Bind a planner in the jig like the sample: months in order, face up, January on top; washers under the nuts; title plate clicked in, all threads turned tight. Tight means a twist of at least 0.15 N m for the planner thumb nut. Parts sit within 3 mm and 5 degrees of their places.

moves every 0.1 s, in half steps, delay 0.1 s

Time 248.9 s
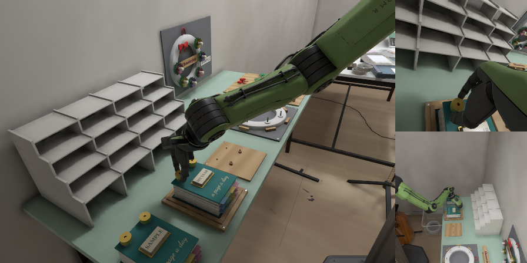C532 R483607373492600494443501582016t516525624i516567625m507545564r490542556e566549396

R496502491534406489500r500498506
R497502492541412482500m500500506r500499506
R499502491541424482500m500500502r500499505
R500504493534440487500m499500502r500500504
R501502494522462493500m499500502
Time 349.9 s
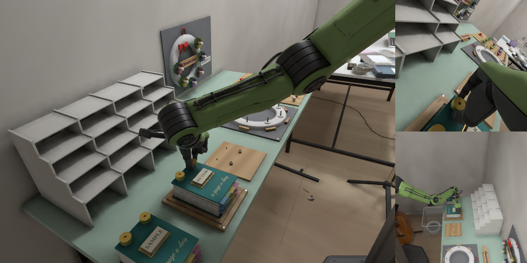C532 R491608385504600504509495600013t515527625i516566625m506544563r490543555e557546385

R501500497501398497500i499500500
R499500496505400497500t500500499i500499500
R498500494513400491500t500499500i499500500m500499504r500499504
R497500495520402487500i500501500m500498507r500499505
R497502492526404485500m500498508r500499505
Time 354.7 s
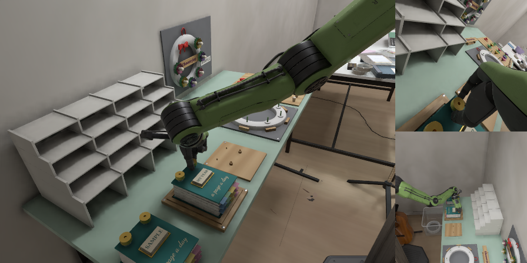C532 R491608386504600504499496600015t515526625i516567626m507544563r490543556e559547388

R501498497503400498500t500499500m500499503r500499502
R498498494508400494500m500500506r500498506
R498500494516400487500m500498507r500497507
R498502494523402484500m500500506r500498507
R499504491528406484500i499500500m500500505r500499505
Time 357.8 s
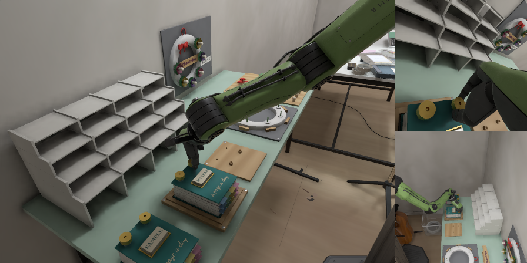C532 R491608385504600504493496600009t515530624i515564626m507544564r490541557e558547387

R503498501506588513500
R504498499509572518500m500501499r500501499
R503500498511556519500
R502500499506530513500
hold
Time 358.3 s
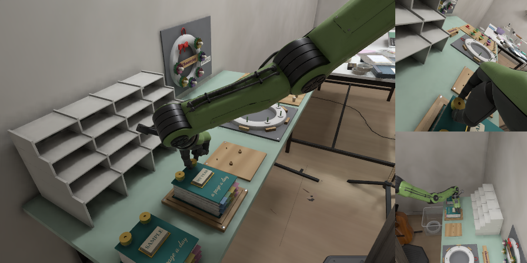C532 R491608385494599510551494586010t515530624i515563626m507545563r490543556e550541374

R501500502500502500500
hold
hold
R500498500499492498500t502510497i502490497
R500498500497482492500t501503499i501497499
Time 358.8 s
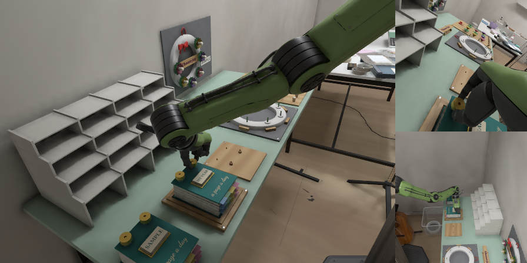C532 R491608385495599510551494586010t515529624i515563626m507545563r490543556e550541375

R499498503492452484500t500499500i500501500
R497498502490420478500t499498500i499502500
R499500503493404483500t499497500i500503500
R500500500497400492500t499496500i500503500
R501500497501398497500i500503500
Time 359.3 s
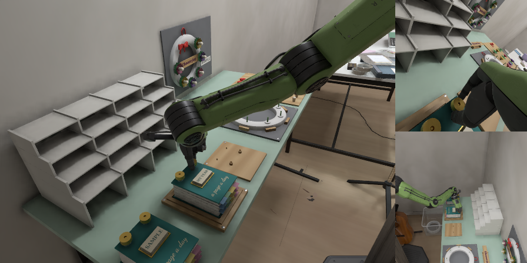C532 R491608386505600505489496599015t515526624i515566626m507545563r490543556e561547390

R499498496505398497500t500499500m500499504r500499504
R498500494513402491500m500498507r500497506
R498502494520404487500m499498507r500498508
R497502492526404485500m499498505
R500504493529406486500m500499503r500500504
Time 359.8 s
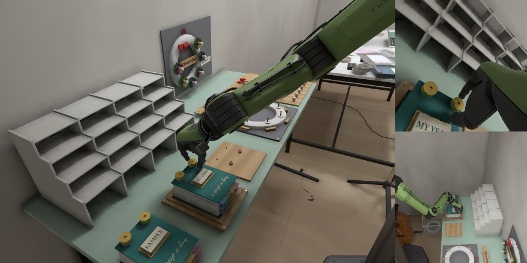C532 R491608385503598520413493548017t515524624i515569626m507543569r490540562e571546409

R503502493524420493500m500500502
R504502495516440499500m500500502r500500502
R503502498508466502500
Rm500501502
R500500500500500500500
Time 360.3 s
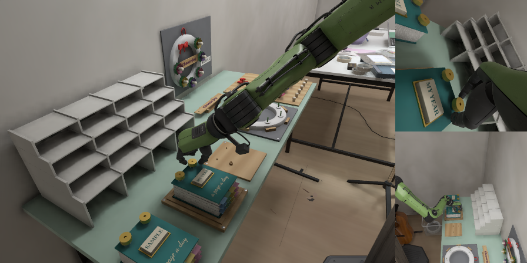C532 R491608385491593535401493492016t515524624i515569626m506542572r490540566e574542416

R499500498
Rt500504500i500495500m500501501
Rt500505500i500494500
Ri500494500
Rt500504500i500499499
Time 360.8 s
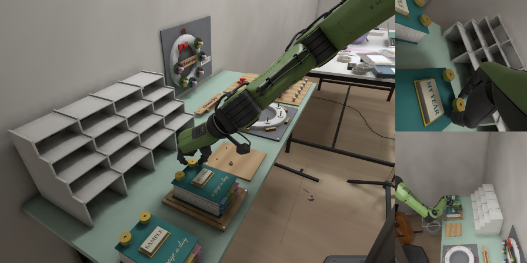C532 R491608385491593535400493493012t515528624i515566626m507544574r490540566e574542416

Rt500499500i500497499
Rt501504499i501492498m500500499r500500499
Rt501509497i502487497m500500497r500500497
Rt501513497i502484496
R503500501500504500500t501512497m500500497r500500497
R501498502494522499500m500500497r500500497
R499498503488546501500m500500497
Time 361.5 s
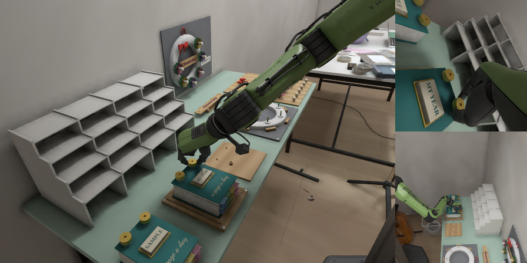C532 R491608385494594534400493500009t515530624i515564626m507544570r490541562e573543415

R498498504479570504500m500500497r500500497
R499498506472586509500m500500497r500501497
R502498506473592513500
R503498505477596516500m500500497r500501497
R503498505483598511500
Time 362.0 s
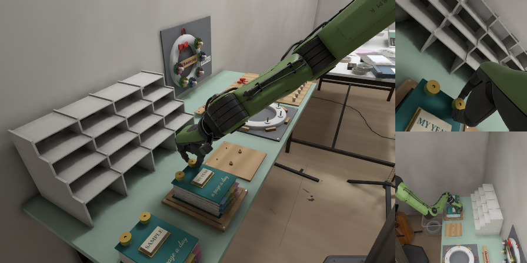C532 R491608385503599511431494572009t515530624i515564626m507544566r490542558e568547403

R504500502492598506500m500500497r500501498
R503500501497598502500
R504500499499598503500
R504500499504598509500
R506500498509594518500
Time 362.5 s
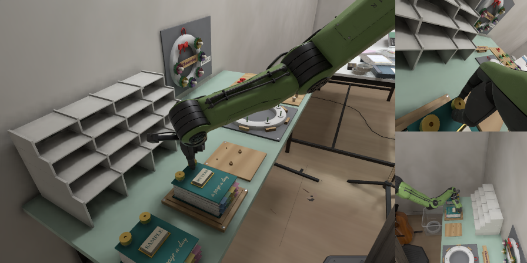C532 R491608385503600504518495598009t515529624i515563626m507544563r490543556e554544381

R506500498511576524500
R505500497512556526500
R503500498508530516500
hold
hold
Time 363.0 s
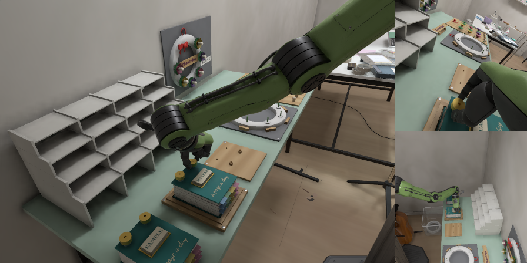C532 R491608385490599513559495581010t515529624i515563626m507544563r490543556e549541374

R500500500498494497500t500509498i501490497m500501499
R500500500496482491500t500503499i500497499m500501500
R499500503491452479500t500499500i500501500m500499500
R498500504487420470500t500498500i500502500m500499501
R498498501490404478500t499497500i500503500
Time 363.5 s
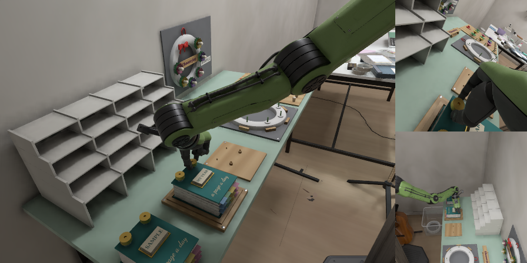C532 R491608385503600505517495598013t516527624i515565626m507544563r490543556e553544379

R500498500495400489500t500496500i500504500
R500500500499396496500t499498500i500505500m500501504r500499504
R499500498503396498500i500503500m500500506r500499505
R497500495510396493500m499499507r500500506
R496500493517398486500m499500506r500499506
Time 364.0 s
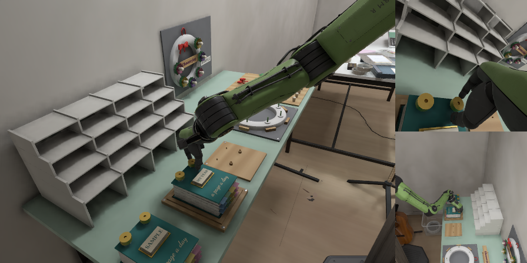C532 R491608386503599513427493568017t515524624i515570626m506543570r490542561e568547402

R497502492525398483500i500499500m499500505
R502502492531402484500m500500502r500499503
R503502493528416491500m500500502
R504502495518434498500r500500501
R503502498510460501500
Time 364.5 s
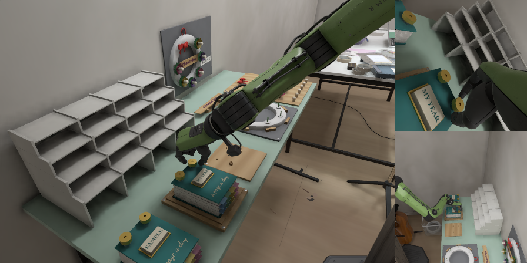C532 R491608385494594535400494499017t515524624i515569626m506543574r490541565e574543415

hold
hold
hold
hold
hold
Rt500505500i500493500
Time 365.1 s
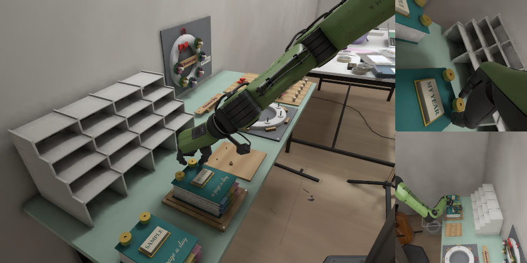C532 R491608385491593536400494493017t515524624i515569626m506543574r490541566e574542416

hold
Rt500505500i500492499
Rt500505500i500497499
Rt500501500i501494499
Rt501506498i502490497m500500499r500500499
Rt501511497i502484496m500500497r500500497
Rt501512496i502483495
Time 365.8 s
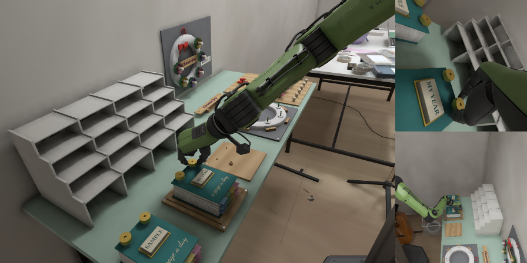C532 R491608385492593536400494493009t515530624i515564626m506544572r490541564e574542416

R500498500497510499500m500500497r500500497
R500498500492532498500m500500497r500500497
R499498503484556501500m500500497
R501498504476576507500t501512497m500500497r500500497
R502496506472590512500
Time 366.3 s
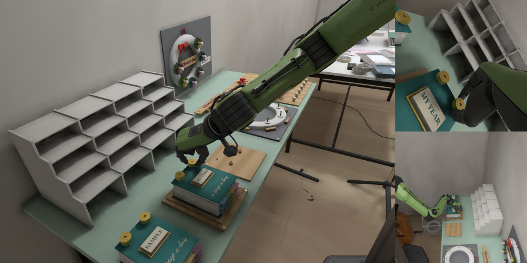C532 R491608385502597525405493532009t515530624i515563626m506544569r490541560e571545410

R503498505474596515500m500500497r500501497
R503498505478596514500
R504498502487598509500
R504498502493600504500m500500497r500501498
R503500501498600501500
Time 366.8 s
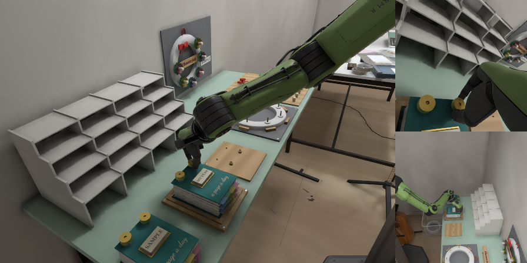C532 R491608385504600505469496595009t515529624i515563626m506544565r490542557e562548393

R504500499502600506500
R506498498507598514500m500501499r500501499
R507500496509588521500
R507500496512570526500
R505500497510548522500
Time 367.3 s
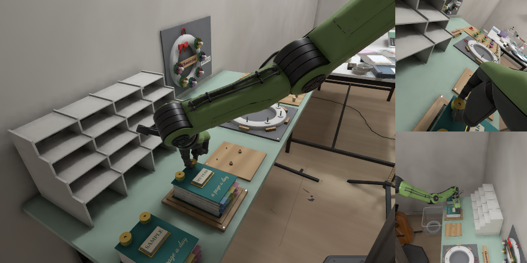C532 R491608385494599510550494586010t515529624i515563626m506545563r490543555e550541375

R503500498505522511500
hold
hold
R500500500498494497500t501507498i501492498
R500500500496482491500t500501500i500499500
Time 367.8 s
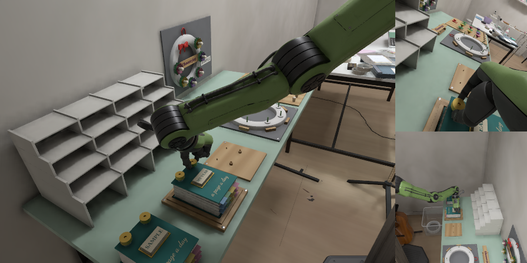C532 R491608385491599513557495582010t515529624i515563626m506545563r490543555e549541374

R499498503491452479500t500499500i500501500
R498498504488420472500t500497500i500503500
R498500501490402478500t499497500i500503500
R498500501495396489500t500496500i500506500m500500502r500499502
R500500500501394494500t500499500i500504499m500498504r500498506
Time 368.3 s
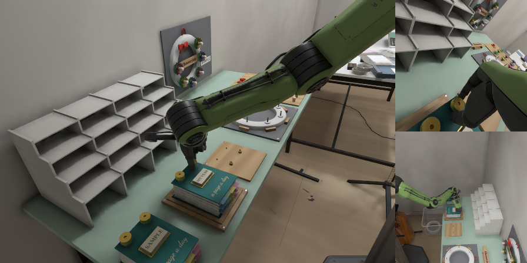C532 R491608386504600505486496599016t515525625i515567626m506545563r490543556e560547389

R501498497505394497500i500502499m500499507r500498507
R498500494512396492500m500500506r500498507
R497500492519398485500m500500506r500499505
R497502492525400483500m500500502
R499504491529404486500i500499500m500500502r500500502
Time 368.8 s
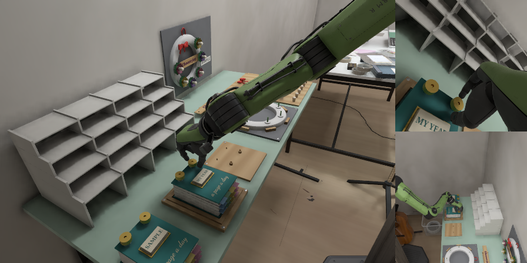C532 R491608385502597525406493533017t515525624i515570625m507543572r490540565e571546408

R503502493526416492500m500500502
R505502497518434498500
R503502498510464501500m500500502
hold
hold
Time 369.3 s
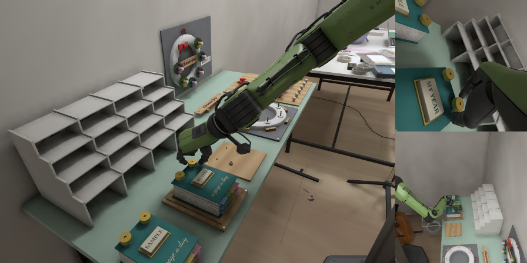C532 R491608385491593536400494493016t515525624i515569625m507543574r490540566e574542416

hold
hold
hold
Rt500505500i500495500
R500500500
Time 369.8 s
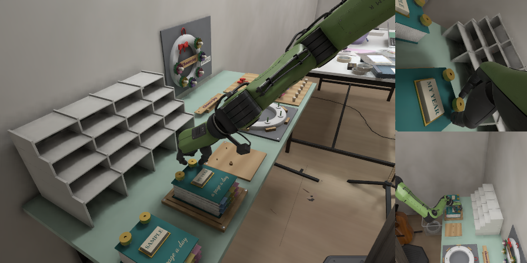C532 R491608385492593536400494493015t515526624i515568625m507543574r490540566e574542416

Rt500505500i500495500
Rt500505500i500501500
Rt500502499i500497499
Rt500506498i501492498m500500498r500500498
R498500501497512499500i501491498m500500497r500500497
R498498501490534499500m500500497
